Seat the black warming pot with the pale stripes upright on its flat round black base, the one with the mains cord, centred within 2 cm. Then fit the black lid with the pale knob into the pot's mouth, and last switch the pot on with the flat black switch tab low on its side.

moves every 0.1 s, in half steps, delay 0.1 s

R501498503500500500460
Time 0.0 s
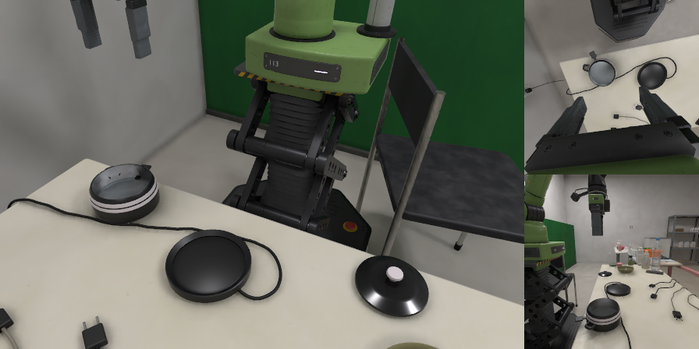C537 R442550396500600500591500458094e486456430

R499506502498500499460
R496520500499500497460
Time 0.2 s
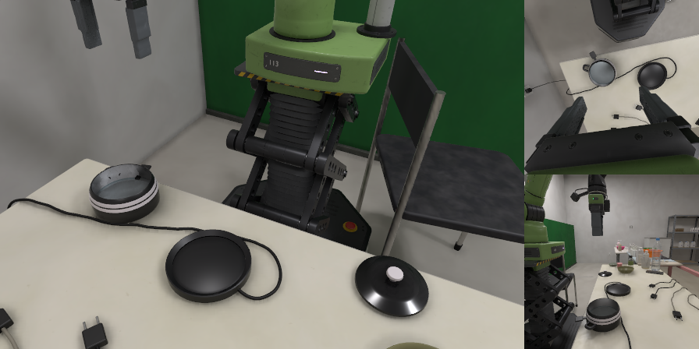C537 R442551396500600500591500458094e486456430

R492546499498500495500
R487574499496500490500
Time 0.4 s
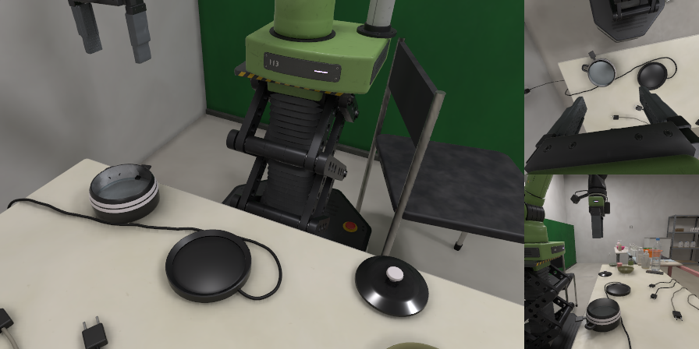C537 R442554396501600500591499458089e484457430

R486592498493500486461
R484598498493500486500
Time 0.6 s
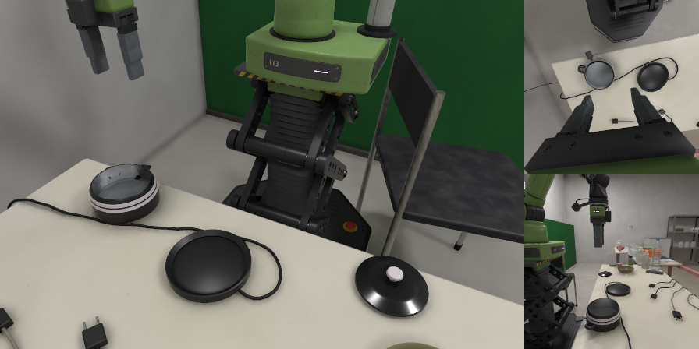C537 R440563396506600498591494458060e479462428

R486600497493500486500
R488602497493500486500
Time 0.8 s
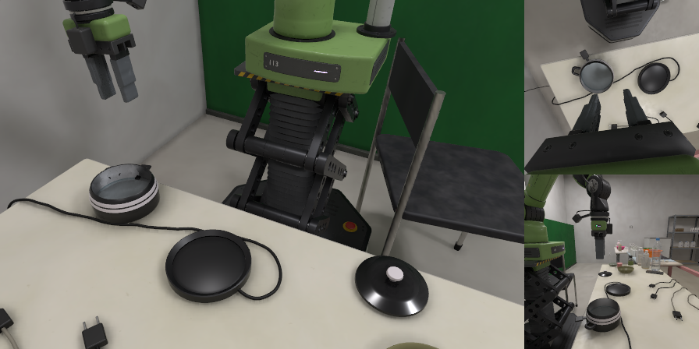C537 R438574395511599496590488459042e472469426

R493602497492500488500
R496602494492500488500
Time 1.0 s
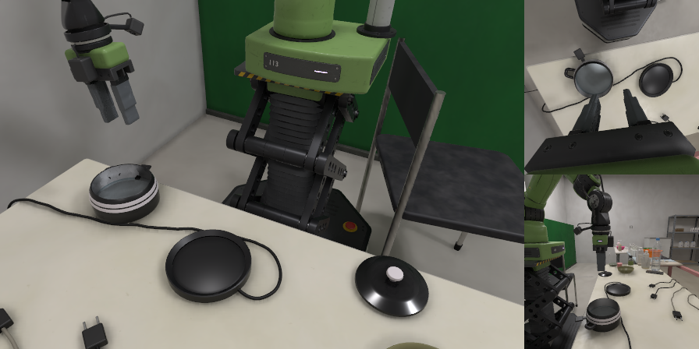C537 R437585395517598494589482459042e466478425

R503600493493500486500
R507598492493500486500
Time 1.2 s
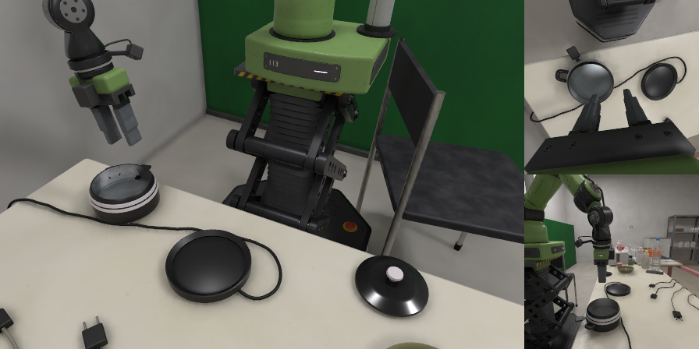C537 R437596394521597491589477460042e460487425

R511578494493502491500
R511552494496502494500
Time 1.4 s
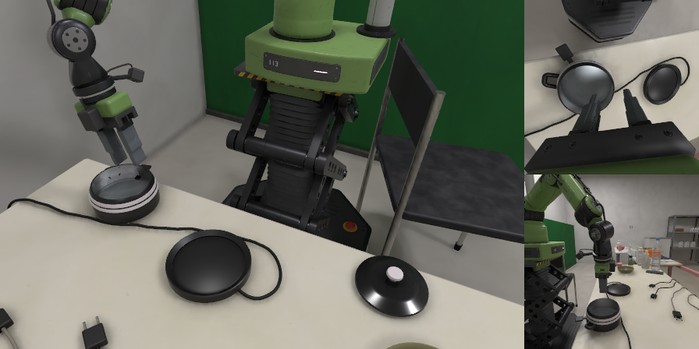C537 R438606393526596489587471460042e456497425

R508526497
R504508500498500499500
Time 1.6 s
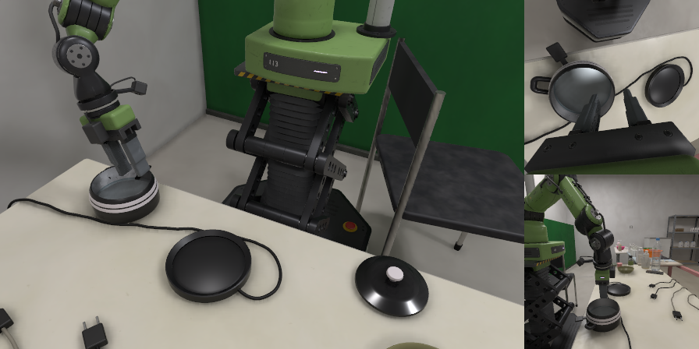C537 R439611393528595488586469460042e454503425

hold
hold
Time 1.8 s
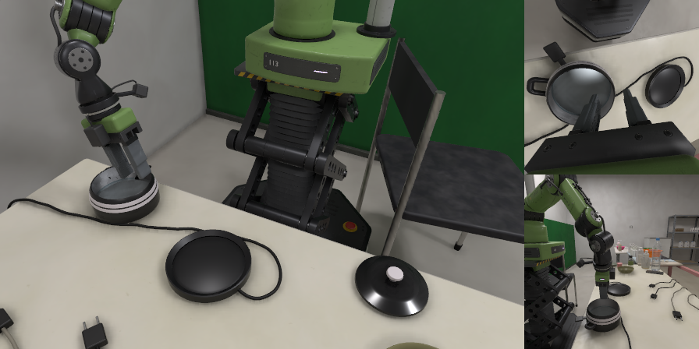C537 R439611393528595487586469460042e454505425

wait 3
R502496501
hold
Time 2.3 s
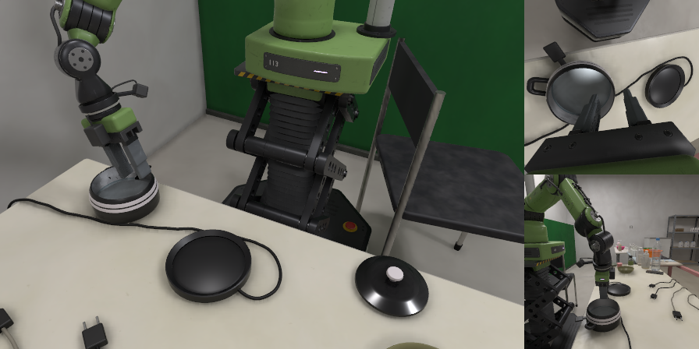C537 R439611393528595487586469460042e454504425

hold
hold
R506508500
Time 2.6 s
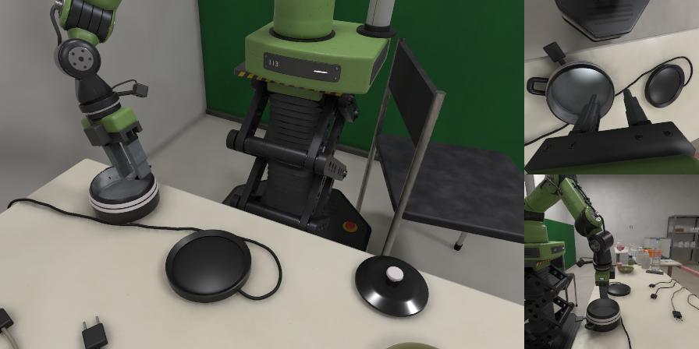C537 R439611392528595487586469460042e454504425

R509520499
R514534497
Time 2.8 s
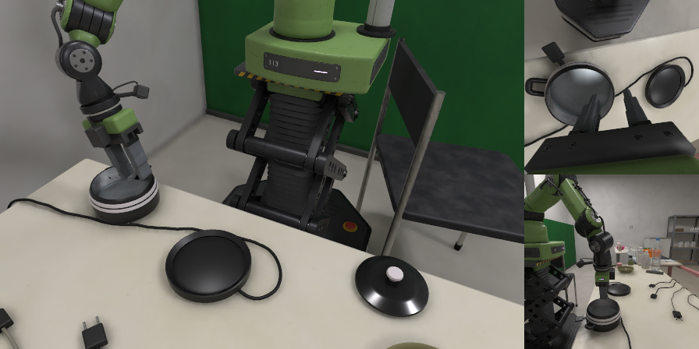C537 R440613392528595487586469460042e454505425

R516542493
R516542493
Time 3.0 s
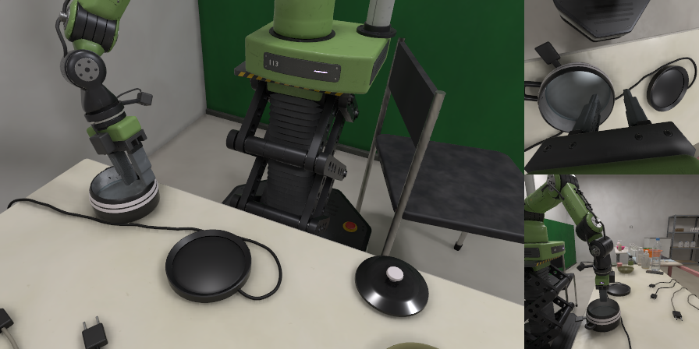C537 R441617392528595487586469460042e454507424

R511534494
R510526497
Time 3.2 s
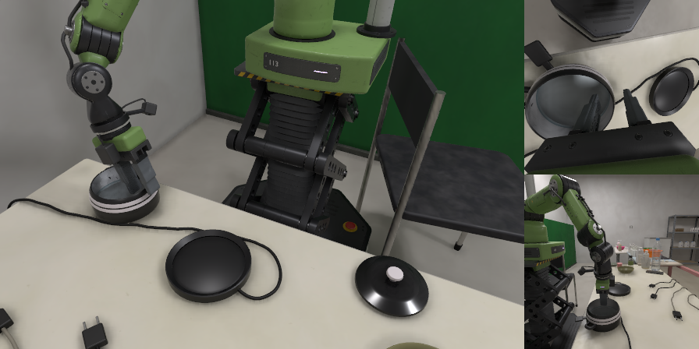C537 R443621391528595487586469460042e454511423

R507518499
R504508500
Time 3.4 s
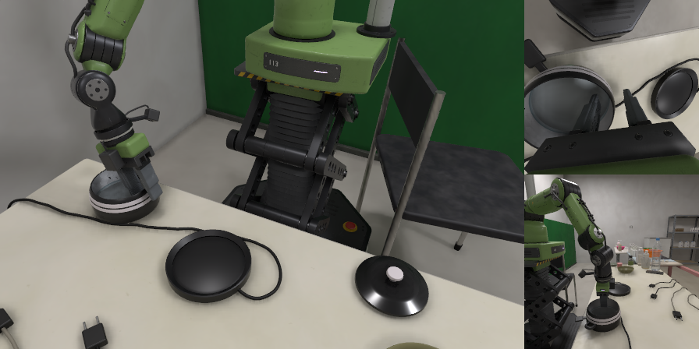C537 R444624391528595487586469460042e454514422

hold
hold
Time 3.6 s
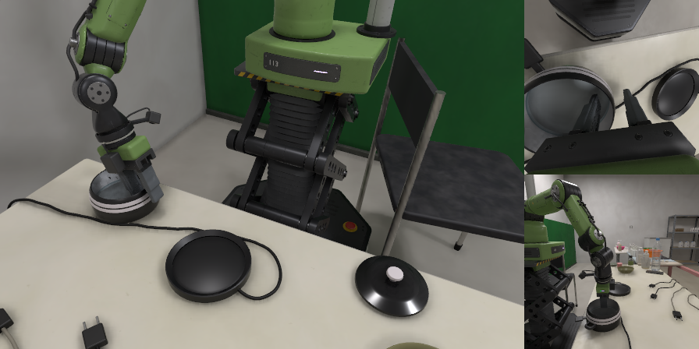C537 R444625391528595487586469460042e454515422

R499496502500498500460
R499496502500498500460
R502498501500500500460
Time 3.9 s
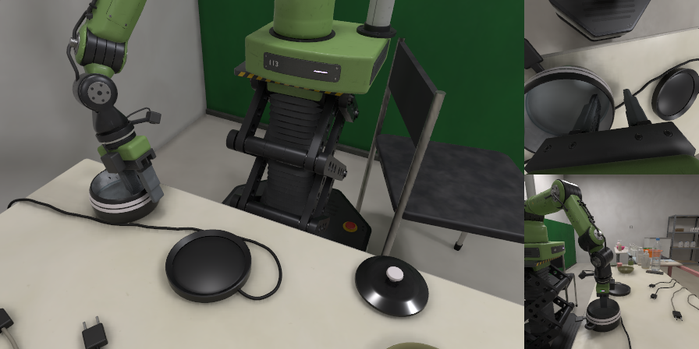C537 R444625391528595487587469461042e454515422

R502498501500500500462
hold
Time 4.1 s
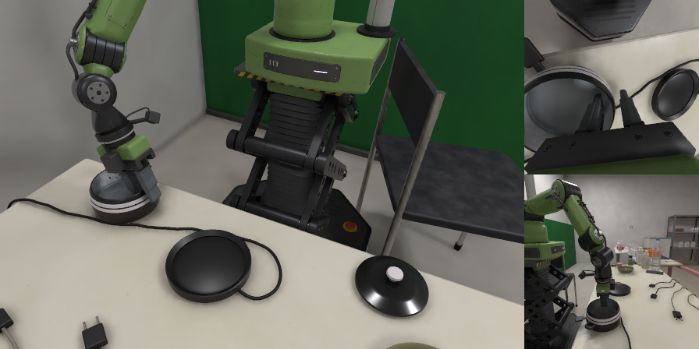C537 R444625391528595487587469461024e454515422

hold
hold
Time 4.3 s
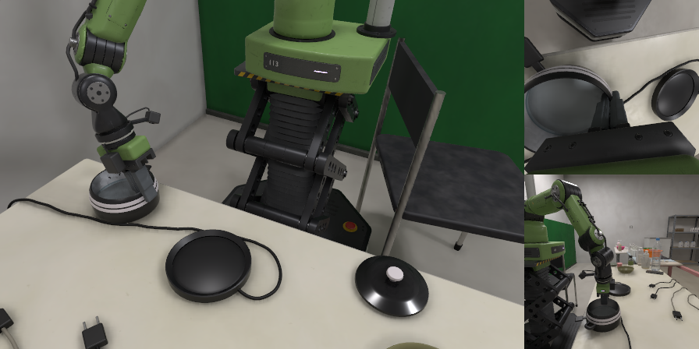C537 R444625391528595487587469461006e454515422

hold
hold
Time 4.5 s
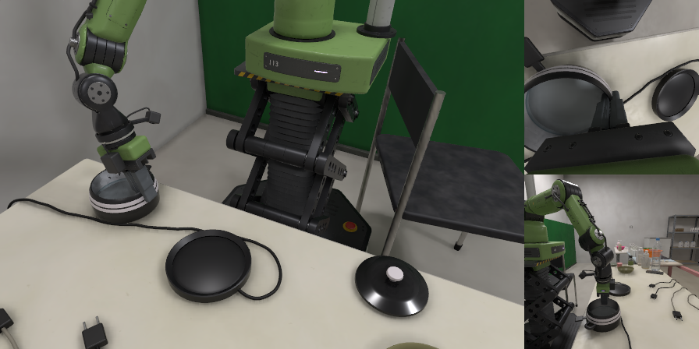C537 R444625391528595488587470461006e454515422

hold
R505486498
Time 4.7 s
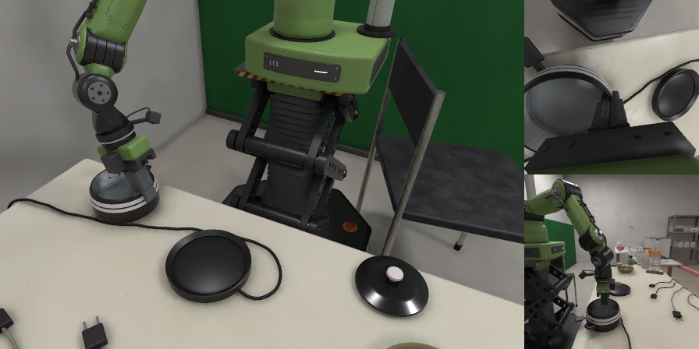C537 R444625391528595488587470461006e454515422

R512472492
R523452479
